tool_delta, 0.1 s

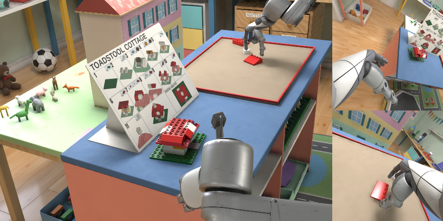R 320 652 1690, 0 100 0, -50 0 87, 50, tips 11 5 133, 16 97 135, 7 47 80, -11 43 71. L 69 540 682, 49 57 66, 84 -50 -19, 104, tips 9 10 133, 25 -112 135, 6 -113 135, -11 -113 131. Base. Camera 716, -3 48 88, 100 7 0

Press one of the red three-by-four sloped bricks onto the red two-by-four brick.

R500500500500500500501t500500500m500500500r500500499 L500500500 B500500500
